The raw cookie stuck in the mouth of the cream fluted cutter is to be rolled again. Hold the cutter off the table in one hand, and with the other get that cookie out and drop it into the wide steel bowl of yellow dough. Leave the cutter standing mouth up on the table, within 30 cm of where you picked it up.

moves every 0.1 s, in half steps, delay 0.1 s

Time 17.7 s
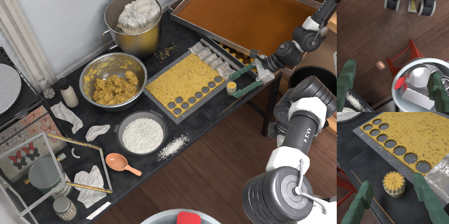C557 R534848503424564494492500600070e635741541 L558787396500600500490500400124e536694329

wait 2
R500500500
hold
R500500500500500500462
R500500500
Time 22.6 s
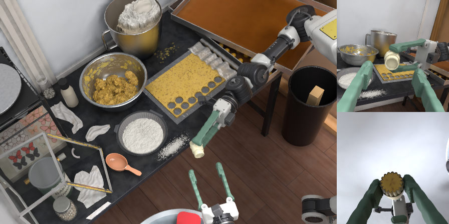C557 R497799412442500419500600500036e598788527 L503798393475500597597500525070e547791245

L489500533
L485500549e472508544
L484500561e467508555
L484500563e468510557
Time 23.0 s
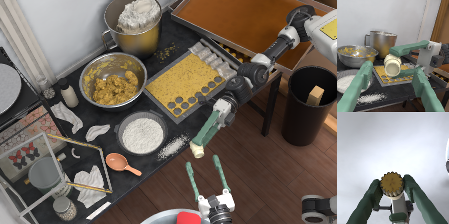C557 R497799412442500419500600500036e598788527 L500798401475500597597500525070e544793251

L487500551
R500498500 L491500535
L494500518
hold
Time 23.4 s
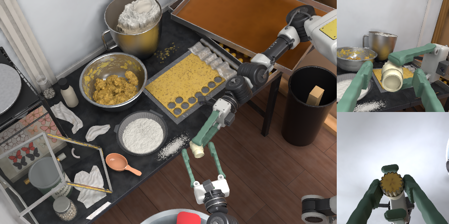C557 R497798412442500419500600500036e598789527 L498798411475500597597500525070e538795262

hold
L502500500500500500462
hold
hold
hold
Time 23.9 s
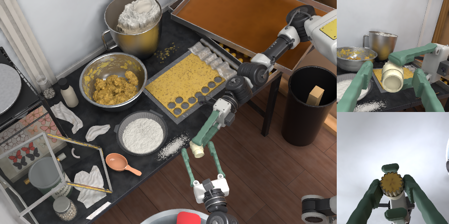C557 R497798412442500419500600500036e598788527 L498799411475500597597500525067e538795262

hold
hold
hold
hold
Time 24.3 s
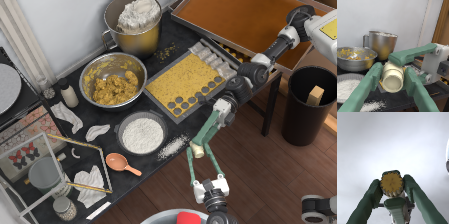C557 R497798412442500419500600500036e598788527 L498799411475500597597500525037e538795262

R500500500500500500534 L500500500500500500494
hold
hold
hold
hold
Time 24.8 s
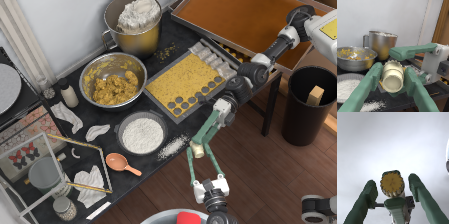C557 R497798412442500419500600500062e598788527 L498799411475500597597500525036e538795262

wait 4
L500500498
L503500494
L505502486
L506502478498500500500
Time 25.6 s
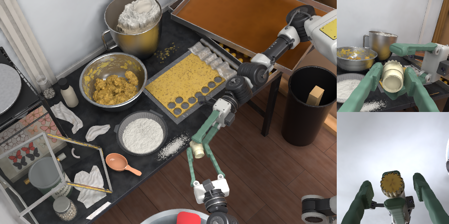C557 R497798412442500419500600500070e598788527 L498799411475500597597500525036e538795262

L509504471490500503500
L511506471477502506500
L511510473457504510500
L510510475440508514500
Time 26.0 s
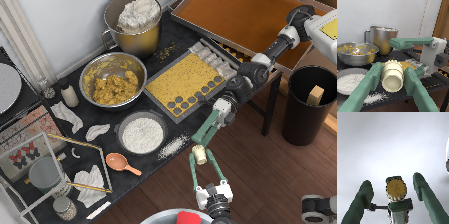C557 R497798411442500419500600500070e598788527 L500800405475508597597505525036e539790256

R504502498 L508512475436510514500e443370511
R509504493 L506512474437512512500
R511504491498500502500 L506510474437516512500
R517506486 L506510474435520510500
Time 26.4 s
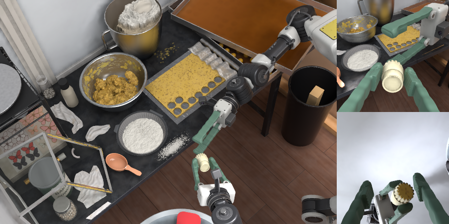C557 R498799411442500419500600500070e598789527 L502802399478546586596524511036e528766257

R524508480498500502500 L508510475433522508500
R528508477 L509508473431524506500
R531510475498500502500 L508506477432528502500
R533510475 L508506483432532500500
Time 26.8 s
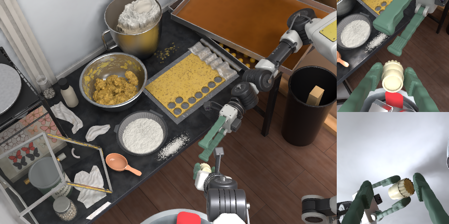C557 R503800407442498419499600499070e600792526 L503804393486581557594530482036e519739275

R531510475498500502500 L507506487436532496500e509392660
R526510476496500502500 L507502493440530492500e525398655
R524508480 L505500494450526493500e533430644
R517506488 L502500498468518495500
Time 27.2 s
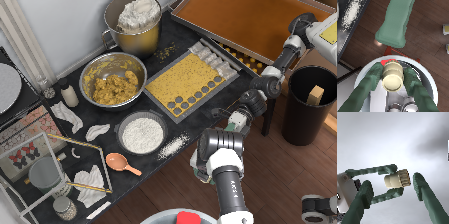C557 R509803401442496419498600496070e602796524 L504805390497599516586511450036e521716307

R507502493500500502500 L500500500484508496500e519478552
L500500498
R500500498 L502500500500502500500
hold
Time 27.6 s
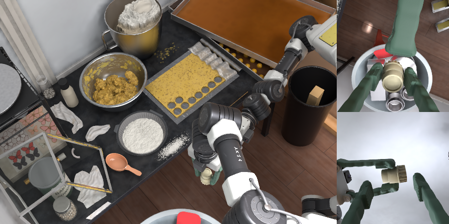C557 R512804399442495419497600496070e602798523 L504805389500600500582500442036e525710322

hold
R498500496
R493500489
R482500474
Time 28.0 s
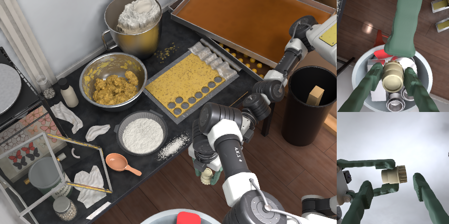C557 R511803399442495419497600496070e602798523 L505805389500600500581500442036e525710322

R474500461
R468500457
R470502459e461516468
R479502472e470508477
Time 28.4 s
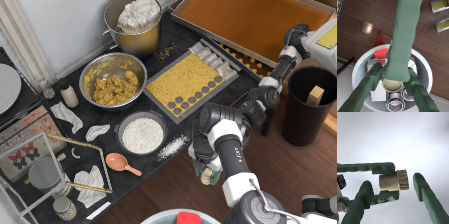C557 R506803391442494419497600496070e596803517 L505805389500600500581500442036e525710322

R491500485
R498500496 L500500500
hold
R500500500
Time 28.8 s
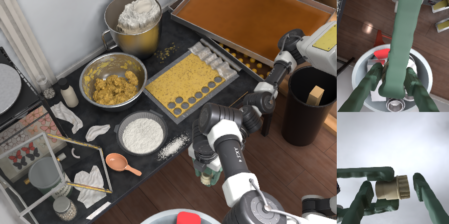C557 R503804387442495419497600496070e592804514 L505805389500600500581500442036e525710322

hold
R500500500500500500483
R500502500
R500506500
R500512500
R500514500
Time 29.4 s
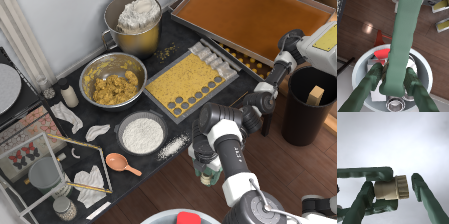C557 R503804387442495419497600496059e592805514 L505805389500600500581500442036e525710322

R500514500
R500510500
hold
hold
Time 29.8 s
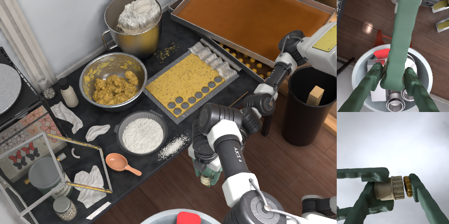C557 R503806387442494419496600495054e592806513 L505805389500600500581500442036e525711322

hold
R500504500500500498516
hold
hold
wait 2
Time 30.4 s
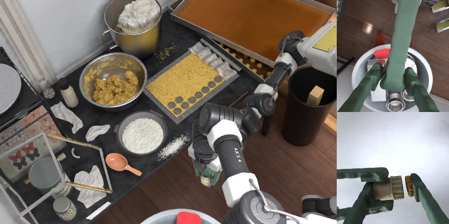C557 R503806387442494419497600495064e592806513 L504805389500600500581500442036e525710322

hold
R500500500
R500496500
R500492500
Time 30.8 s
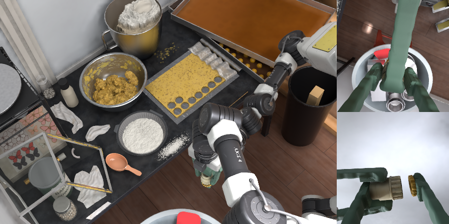C557 R503806387442495419497600495070e592806513 L504805389500600500581500442036e525710322

R500490500
R500492502
R504496504
R511498513
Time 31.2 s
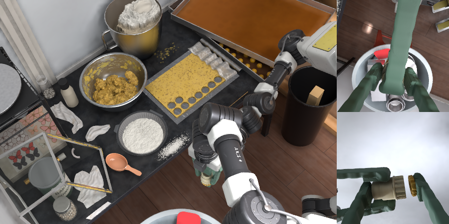C557 R503805388442495419497600496070e592805514 L505805389500600500581500442036e525710322

R519498528
R525498536
R529500537
R523500530
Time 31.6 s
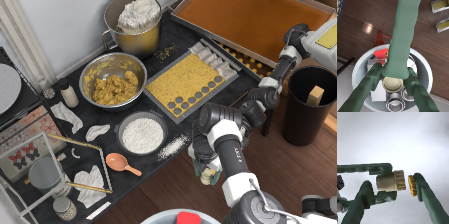C557 R508805394442495419497600496070e597802518 L505805389500600500581500442036e525710321

R512500519
R505500509
hold
hold
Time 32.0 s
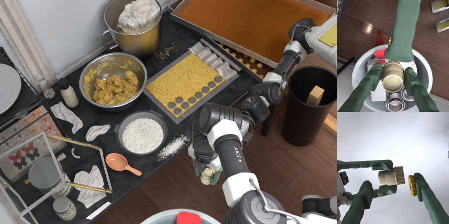C557 R511805397442495419497600496070e601799522 L505805389500600500581500442036e525710322

hold
R498500500502500498460
R498502500506500497460
R500502500515500491460
R502504500522498484460
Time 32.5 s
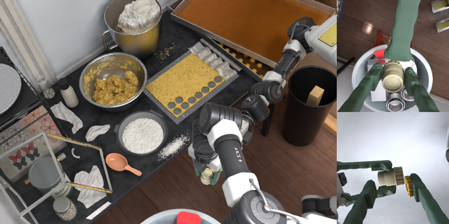C557 R510805397442499419500600499051e601798522 L505805389500600500581500442036e525710322

R500504500526498480463
R500504500526500482500
R500502502519500488500
R500500502511500493500
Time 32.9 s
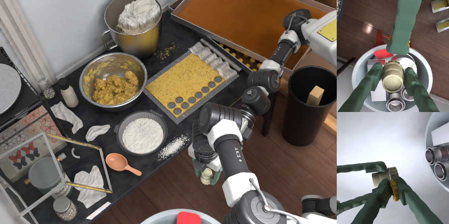C557 R511806397443521420512598517005e595791525 L505805389500600500581500442036e525710322

hold
hold
hold
R495500506500502500500
R487500515500506500500
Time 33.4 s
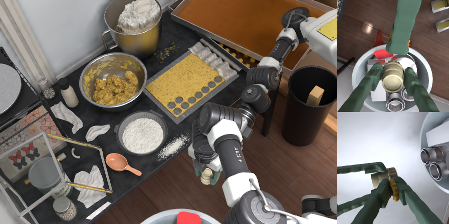C557 R511806398444524421514597520005e593788526 L505805389500600500581500442036e525710322

R467500535502514498500
R446500557502524498500e505484511
R431498576502532498500
R421498587502536498500
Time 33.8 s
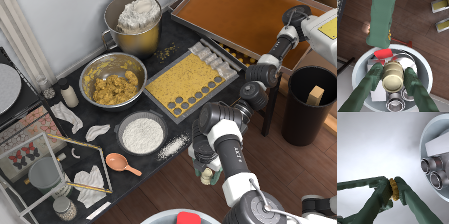C557 R503806405436526428517597519005e594786527 L505805389500600500581500442036e525710322

R419496591502538498500
R419496591500538498500 L500500500502498500500e502492496
R419498589500538498500 L500500502512492503500e494496461
R419498589502538500500 L498500504524486506500
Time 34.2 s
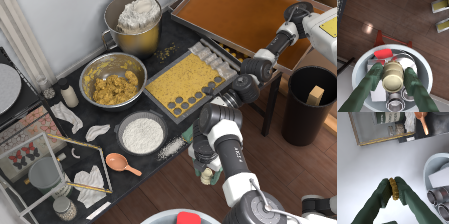C557 R486805425419527448523596514005e595785528 L505805389500600501582500442036e525710321

R419498587502538500500 L495500508540480506500
R421500587500538498500e475504488 L495498516554472505500
R421500587501538492500 L494494524564468504500
R421500589502538484500 L491492529568468502500
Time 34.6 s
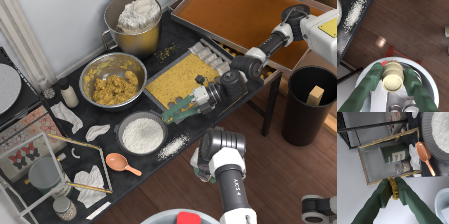C557 R468805445408528473528596507005e591786526 L504805391493596527589518458036e521716299

R425502587502538478500 L491492531568470498500
R430504586502536474500 L491492531567474494500
R432504582501530472500 L491490531565478492500e523622404
R432502580501522470500 L489490529565480490500e532626419
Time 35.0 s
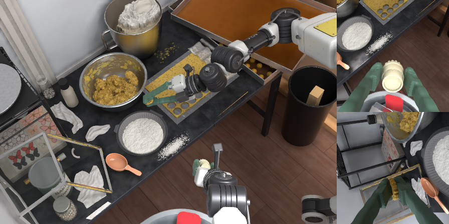C557 R452805464409542499542591499005e578783521 L502803398483572567595530492036e520739272

R437502576507512471500 L489490527563484488500e538634433
R441506571513500473500 L492492525561488488500e541632454
R439502569516490475500 L490490523561488490500e543624474
R439502571530476479500 L492492523557492489500
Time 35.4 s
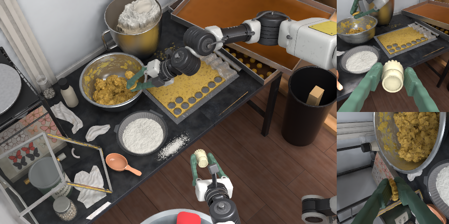C557 R437806481420560509560580498005e564775513 L500801404478537590597518516036e527765259

R437502572546462484500 L492492523551494489500
R442512565555452489500 L492494523539496492500
R453526554561444494500 L494498522524498496500
R468542539565440494500 L495498516512500499500
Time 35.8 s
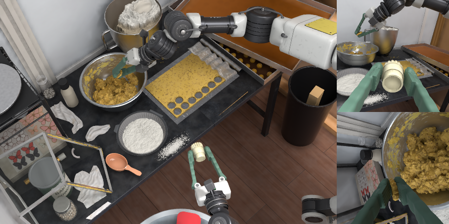C557 R422808497427567508563563545005e552762505 L498799409475503597597501525036e535788261

R484560521567440494500 L499498510
R493570505567440494500 L500500504
R500576500565442494500 L500500502
R502564500555452495500
